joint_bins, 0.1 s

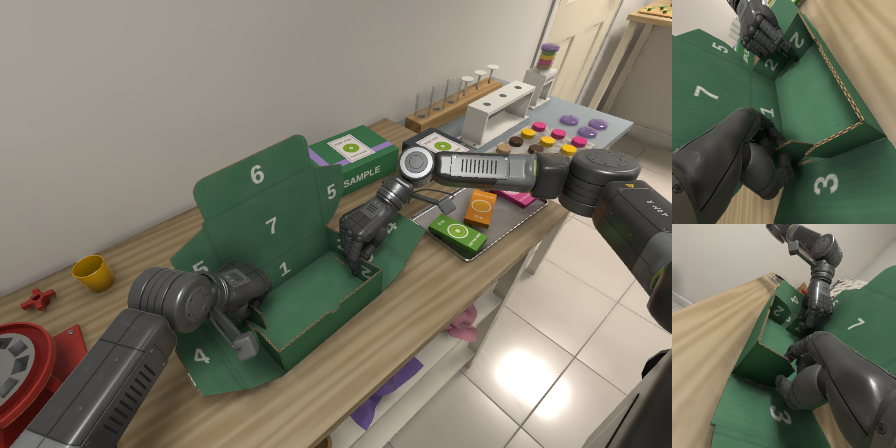R joints 83 48 -83 87 134 -57 -66, 499 -116 35, -3 35 -94, 4 94 35, 0, tips 16 44 120, 23 55 124, 5 41 64, -9 38 59, -20 38 55. L joints 94 42 -89 97 90 -51 -25, 542 98 42, 22 6 -97, -26 96 0, 0, tips 18 -37 106, 19 -51 108, 7 -45 63, -10 -43 56, -22 -42 50. Torso joints 229. Base. Camera 167 179 585, 57 -43 -70, -63 -77 -4

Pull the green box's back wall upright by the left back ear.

128 128 128 128 128 128 128 0 128 128 128 128 128 128 128 128 128 128 128 128 128 128 128 129 127 129 127 129 127 127 0 128 128 128 128 128 128 128 128 128 128 128 128 128 128 128 128 128 128 128
